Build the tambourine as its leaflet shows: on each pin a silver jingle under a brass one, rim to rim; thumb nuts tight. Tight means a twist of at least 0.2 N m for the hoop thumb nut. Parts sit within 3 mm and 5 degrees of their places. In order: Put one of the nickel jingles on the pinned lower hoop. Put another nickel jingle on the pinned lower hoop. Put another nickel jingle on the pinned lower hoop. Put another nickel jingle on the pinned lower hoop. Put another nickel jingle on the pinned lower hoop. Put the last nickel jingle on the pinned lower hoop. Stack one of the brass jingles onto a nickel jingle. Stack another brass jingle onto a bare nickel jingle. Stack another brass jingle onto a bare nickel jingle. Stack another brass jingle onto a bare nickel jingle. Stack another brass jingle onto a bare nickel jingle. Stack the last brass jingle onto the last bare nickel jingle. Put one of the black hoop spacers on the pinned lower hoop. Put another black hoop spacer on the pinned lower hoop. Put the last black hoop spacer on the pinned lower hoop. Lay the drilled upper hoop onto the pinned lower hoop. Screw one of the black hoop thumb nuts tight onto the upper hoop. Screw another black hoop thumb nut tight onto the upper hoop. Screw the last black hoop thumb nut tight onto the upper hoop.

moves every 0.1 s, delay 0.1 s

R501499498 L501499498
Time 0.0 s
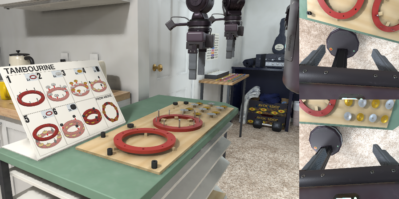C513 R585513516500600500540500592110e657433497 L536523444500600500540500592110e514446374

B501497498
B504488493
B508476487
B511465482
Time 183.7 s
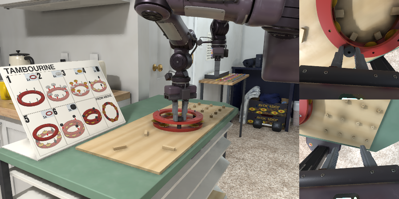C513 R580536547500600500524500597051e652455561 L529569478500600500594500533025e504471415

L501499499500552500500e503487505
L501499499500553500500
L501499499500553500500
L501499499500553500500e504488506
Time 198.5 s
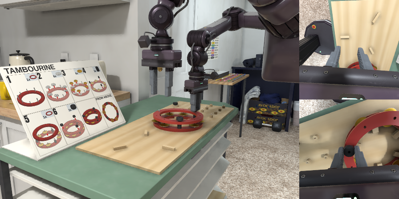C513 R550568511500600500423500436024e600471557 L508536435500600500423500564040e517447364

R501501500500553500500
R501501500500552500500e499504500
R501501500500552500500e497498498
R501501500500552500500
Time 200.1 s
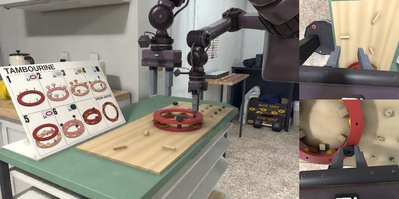C513 R550568511500600500537500593024e600471557 L508536435500600500423500564040e517446364

R501500500500500500500
hold
hold
hold
R501499500500500500500
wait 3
R501499500500500500515
R501499500500500500511
hold
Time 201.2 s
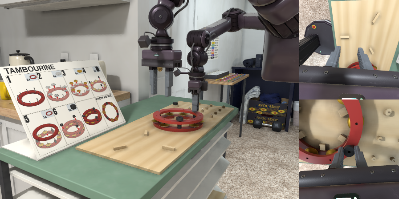C513 R550568511500600500538500593024e600472557 L508536435500600500423500564040e517446364

hold
hold
R501500500500484500500
R501501500500462500500
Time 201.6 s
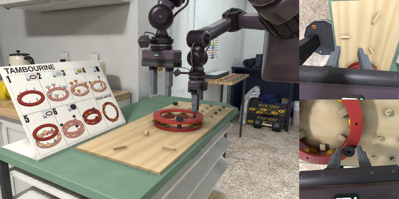C513 R550568511500600500535500594035e600472557 L508536435500600500423500564040e517446364

R501501500500449500500e497491497
R502501500500445500500
R502500499500445500500e497490497
R502499499500445500500
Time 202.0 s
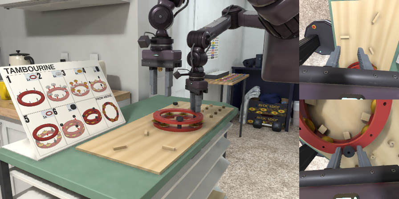C513 R550568511500600500460500592035e599468556 L508536435500600500423500564040e517446364

R501499500500445500500e497488496
R501500500500446500500
R501499500500446500500e497488495
R502499500500445500500
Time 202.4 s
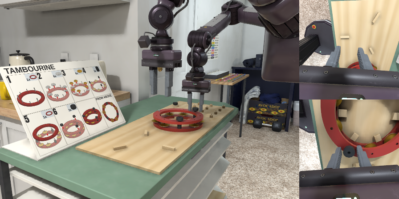C513 R550568510500600500405500532035e598464554 L508536435500600500423500564040e517446364

R501500500500445500500e497487495
R501500500500445500500
R501499500500446500500
R501499500499446500500e497487493
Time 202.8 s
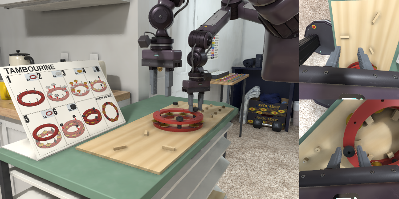C513 R550568510500600500413501451035e596458551 L508536435500600500423500564040e517446364

R501499500499445500500e498491495
R501499500500445501500e499497498
R502500500500445501500
R502500501500445500500e499501500
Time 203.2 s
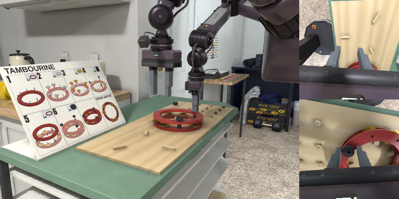C513 R550568510500600500478500402035e596454549 L508536435500600500423500564040e517446364

R501500500500445500500
R501500500500446500500e500504502
R501499500500446500500
R501499500500445500500e500501501
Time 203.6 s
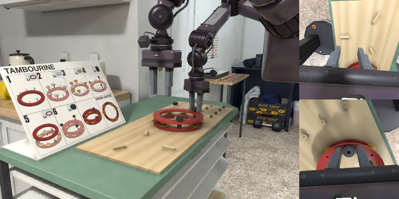C513 R550568510500600500558500418035e595454549 L508536435500600500423500564040e517446364

R501499500500445500500
R502500500500446500500e500502501
R501499500500445500500
R502500501499445500500
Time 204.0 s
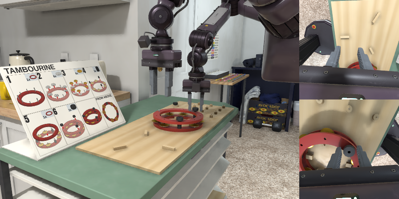C513 R550568510500600500599500488035e595454549 L508536435500600500423500564040e517446364

R501499500500459500500
R501499500500482500500
hold
R501500500500501500481
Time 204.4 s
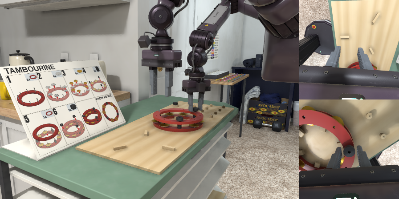C513 R550568511500600500593500536035e595451547 L508536435500600500423500564040e517446364

hold
hold
R502499500
hold
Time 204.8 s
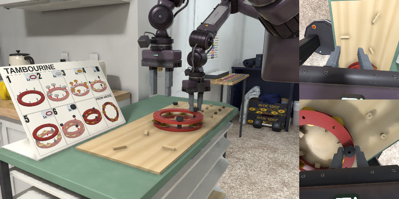C513 R550568511500600500594500535025e595451547 L508536435500600500423500564040e517446364

hold
hold
R501499500500514501500
R501499500500537501500
R501499500500551500500
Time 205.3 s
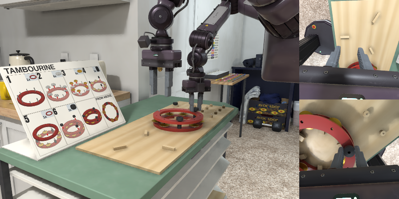C513 R550568510500600500598500519024e595452548 L508536435500600500423500564040e517446364

R501499500500554500500
R501499500500554501500
R501499500500555501500
R501499500500555500500e502511505
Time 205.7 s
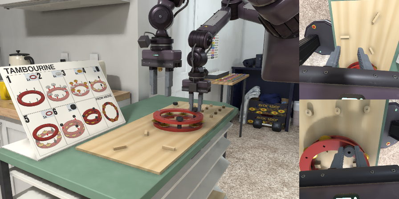C513 R550568510500600500580500441024e597458552 L508536435500600500423500564040e517446364

R501499500500555500500
R502499500500555500500
R502499500500555500500
R502499500500555500500e501511503
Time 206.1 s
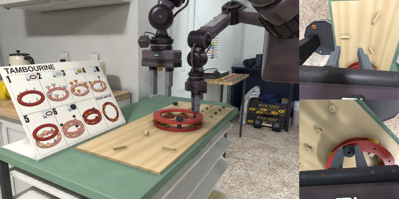C513 R550568511500600500509500400024e598464554 L508536435500600500423500564040e517446364

R501499500500554500500
R501499500500555500500
R501499500500555500500
R501499500500555500500e500508501
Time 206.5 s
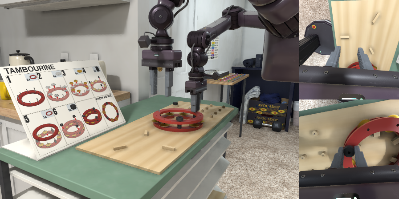C513 R550568511500600500432500427024e600469556 L508536435500600500423500564040e517446364

R501499500500555500500
R501499500500555500500e498498498
R501499500500555500500
R501499500500554500500e499503500
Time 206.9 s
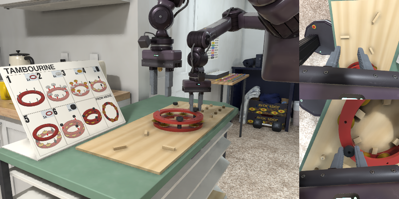C513 R550568511500600500400500501024e600471557 L508536435500600500423500564040e517446364

R501500499500555500500e498498499
R501499500500555500500
R501499500500555500500e500504500
R501499500500555500500e499496499
